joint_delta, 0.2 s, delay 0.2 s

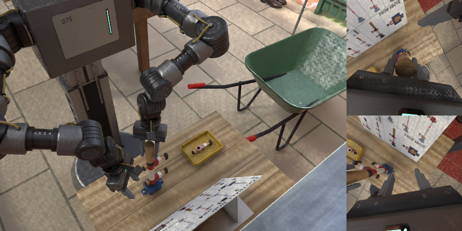R joints 88 26 -104 96 -57 -12 -67, 578 -118 271, 24 24 -94, 71 -70 0, 54. L joints 92 8 -109 104 -58 -18 -42, 502 -6 278, 25 -24 -94, -70 -71 0, 38. Torso joints 856. Base. Camera 996 -277 1169, -51 38 -77, 58 81 2

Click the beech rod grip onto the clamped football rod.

R500500500501500499501500 L500500501499500503500526 B500500500
